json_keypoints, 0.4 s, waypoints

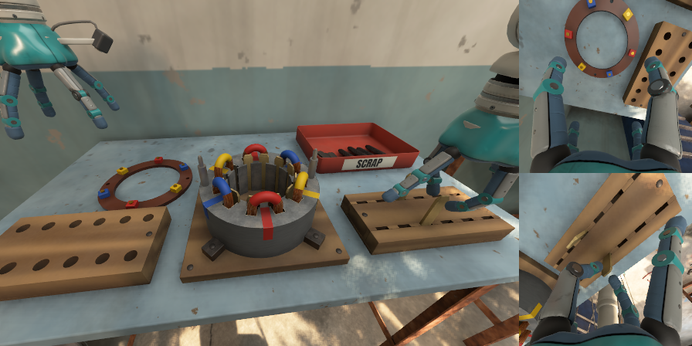R 375 -276 935, 0 0 -100, -99 -12 0, 16, tips 0 -14 123, 92 0 112, 0 15 123, -92 0 112. L 489 323 1017, -1 0 -100, -39 -92 0, 126, tips 0 73 123, 73 0 123, 0 -72 123, -73 0 123. Base. Head 0 36. Camera 164 0 1128, 81 0 -58, 0 -100 0
{"right": {"points": [374.7, -275.5, 1055.2, 393.1, -273.3, 935.2, 356.9, -277.7, 935.2], "thumb": [0.0, -14.4, 123.5], "index": [92.3, 0.0, 111.9], "middle": [0.0, 15.4, 123.3], "ring": [-92.4, 0.0, 111.9]}, "left": {"points": [489.4, 323.0, 1136.6, 460.1, 255.8, 1016.7, 517.2, 390.3, 1016.5], "thumb": [0.0, 72.7, 123.1], "index": [72.8, 0.0, 123.3], "middle": [0.0, -72.5, 123.1], "ring": [-73.3, 0.0, 122.9]}, "base": [0.0, 0.0, 0.000], "head": [-0.001, 0.621]}

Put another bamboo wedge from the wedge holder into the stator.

{"right": {"points": [374.4, -275.4, 1049.9, 384.7, -274.3, 929.9, 364.9, -276.7, 929.8], "thumb": [0.0, -5.0, 123.6], "index": [95.8, 0.0, 108.6], "middle": [0.0, 6.6, 123.6], "ring": [-95.0, 0.0, 108.8]}, "left": {"points": [489.5, 323.0, 1136.5, 460.2, 255.9, 1016.6, 517.4, 390.3, 1016.3], "thumb": [0.0, 71.7, 123.7], "middle": [0.0, -72.3, 123.5], "ring": [-73.0, 0.0, 123.1]}}
